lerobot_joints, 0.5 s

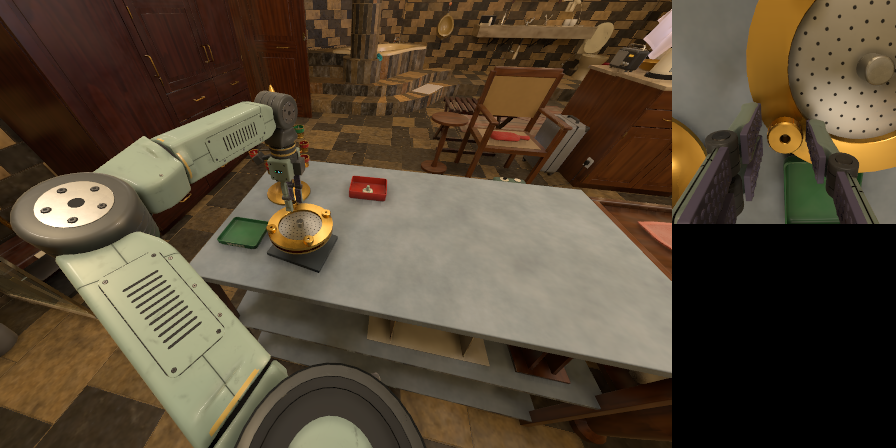R joints -57 111 89 88 68 92 -106, 760 95 120, 0 0 -100, -96 29 0, 33. Torso joints 590. Base. Head -3 44. Camera 238 -4 524, 72 -4 -69, -5 -100 0
{"j1.pos": -56.6, "j2.pos": 111.5, "j3.pos": 88.6, "j4.pos": 88.4, "j5.pos": 68.4, "j6.pos": 92.0, "j7.pos": -105.7, "grip.pos": 27, "t1.pos": 590.4, "forward.pos": 0.0, "left.pos": 0.0, "turn_left.pos": 0.0, "pan.pos": -3.1, "tilt.pos": 43.9}

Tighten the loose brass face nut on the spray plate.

{"j1.pos": -56.5, "j2.pos": 110.9, "j3.pos": 88.3, "j4.pos": 88.2, "j5.pos": 68.8, "j6.pos": 92.4, "j7.pos": -116.6, "grip.pos": 0, "t1.pos": 591.3, "forward.pos": 0.0, "left.pos": 0.0, "turn_left.pos": 0.0, "pan.pos": -3.2, "tilt.pos": 43.9}
